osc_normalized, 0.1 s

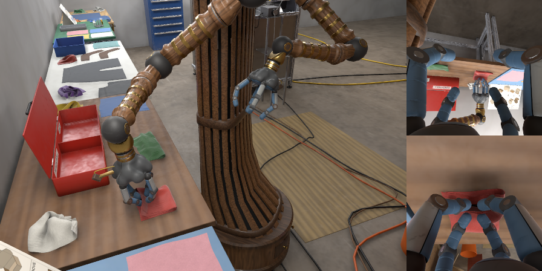R -123 -718 891, 11 11 -99, -3 99 11, 23, tips 0 -22 178, 21 1 178, 0 21 177, -21 -1 177. L 82 -223 1049, -27 -51 -82, 90 17 -41, 100, tips 0 60 179, 60 0 179, 0 -59 179, -60 0 179. Base. Camera 443 -1317 1599, -41 76 -51, 89 45 -3

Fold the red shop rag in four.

[-0.002, -0.002, 0.000, 0.000, 0.000, 0.000, 0.67, 0.000, 0.000, 0.000, 0.006, -0.001, 0.001, 0.000, 0.006, 0.004, -0.006, 0.001, 0.001, 0.000, 0.000, 0.000, 0.000, 0.000, 0.000, -0.02, 0.000, 0.000, 0.000, 0.000, 0.000, 0.000, 0.000, 0.000, 0.000, 0.000, 0.000, 0.000, 0.000, 0.000, 0.000]
